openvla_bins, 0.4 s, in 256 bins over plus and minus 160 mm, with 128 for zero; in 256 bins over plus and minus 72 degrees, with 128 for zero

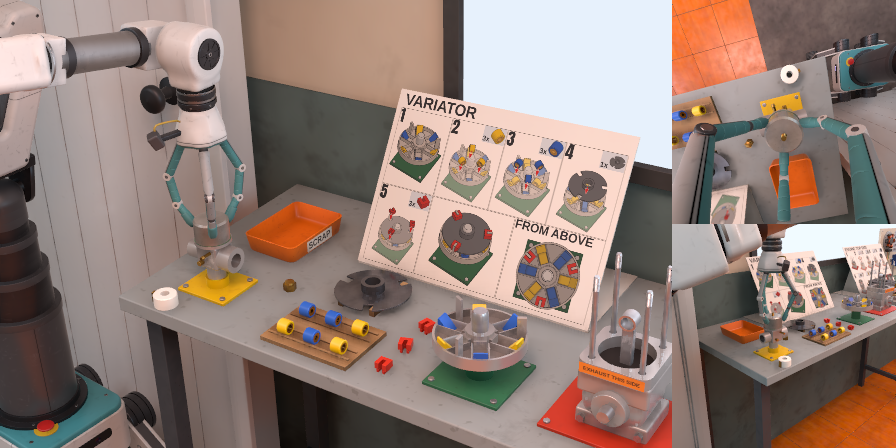R -202 -3 1805, 5 88 47, -18 -45 87, 52, tips 0 -33 198, 28 17 199, -28 16 199. Camera 952, -5 -88 -47

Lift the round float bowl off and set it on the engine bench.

127 116 122 128 128 128 54 128 130 128 126 126 127 130 126 127
